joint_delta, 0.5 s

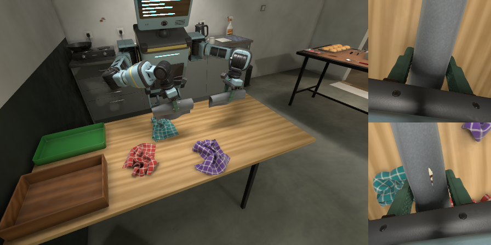R joints 109 24 -72 79 -92 95 -35, 580 -94 201, 1 21 -98, 100 -1 1, 49. L joints 108 38 -72 80 -88 95 -48, 585 220 191, -1 -21 -98, -100 0 1, 49. Torso joints 422. Base. Camera 1352 -314 681, -76 26 -59, 35 94 -4

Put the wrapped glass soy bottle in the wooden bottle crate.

R500502501503501501501490 L501500500502500501502490 B501489500
